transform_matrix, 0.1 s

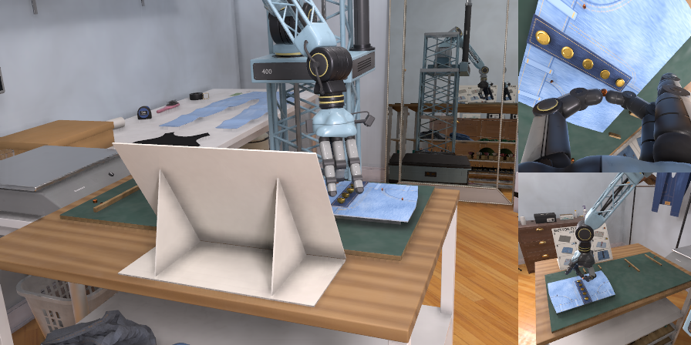R 674 342 81, 11 6 -99, 85 51 13, 4, tips 0 -15 158, 30 103 174, 0 12 160, -30 99 175. Base. Camera 1952 777 520, -86 -43 -29, -43 90 -7
matrix: -0.513 0.851 0.110 0.674 0.858 0.509 0.063 0.342 -0.002 0.126 -0.992 0.081; gripper: 0.004; thumb: 0.000 -0.015 0.158; index: 0.030 0.103 0.174; middle: 0.000 0.012 0.160; ring: -0.030 0.099 0.175
base: 0.000 0.000 0.000

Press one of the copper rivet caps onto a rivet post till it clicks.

matrix: -0.515 0.850 0.112 0.661 0.857 0.511 0.066 0.411 -0.001 0.130 -0.991 0.078; gripper: 0.000; thumb: 0.000 -0.007 0.153; index: 0.030 0.108 0.170; middle: 0.000 -0.001 0.152
